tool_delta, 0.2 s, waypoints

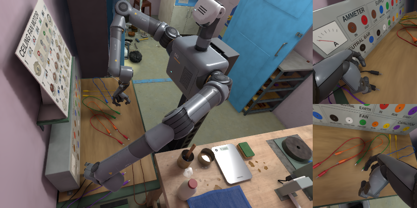R -75 831 711, 46 84 -30, -82 53 22, 18, tips 17 22 107, 26 70 109, 6 44 75, -13 40 67. L -160 901 319, -3 97 25, 96 9 -25, 18, tips 17 -22 107, 26 -70 109, 6 -44 75, -13 -40 67. Base. Camera 951, 12 74 66, 99 -16 0

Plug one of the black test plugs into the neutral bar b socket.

R500500500500500500501t500500500i500500500m500500500r500500500 L501482524500500500492t501495500i500505500m500500500r500500500 B500500500
